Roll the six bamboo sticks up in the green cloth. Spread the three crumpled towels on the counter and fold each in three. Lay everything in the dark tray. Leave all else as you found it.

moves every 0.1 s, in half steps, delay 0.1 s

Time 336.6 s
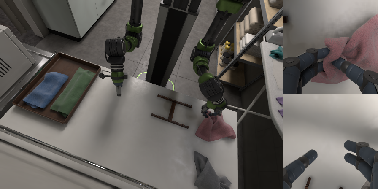C560 R487662347501600495489505599044t500469645i512530647m488530647e504651439 L614678322512599489595485471001t500509642i512490645m488491645e611653413

L474500511 B500513500
L470498512 B500514500
L469498514 B500515500
L466498513 B500516500
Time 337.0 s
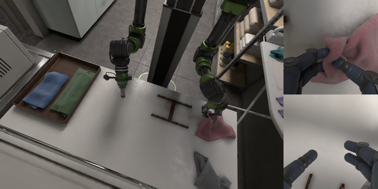C560 R493662345501600495489505599044t500469645i512530647m488530647e509651437 L615678322512599489595486471001t500509642i512490645m488491645e616653411

L464500514 B500516500
L464500514 B500516500
L464500514 B500515500
L466498513 B500515500
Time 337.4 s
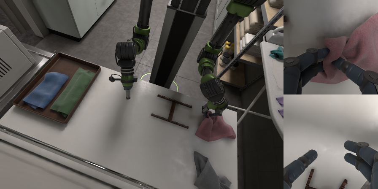C560 R499662343501600495489505599044t500469645i512530647m488530647e516651435 L615678322511599489595486471001t500509642i512490645m488491645e622653409

L470498512 B500514500
L472498512 B500512500
L476498510 B500510500
L480498509 B500508500
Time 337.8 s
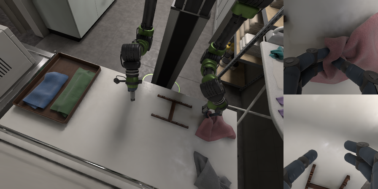C560 R504662341501600495489505599044t500469645i512530647m488530647e521651433 L615678322511599489595486471001t500509642i512490645m488491645e626653407

L484498508 B500506500
B500504500
L493498504
hold
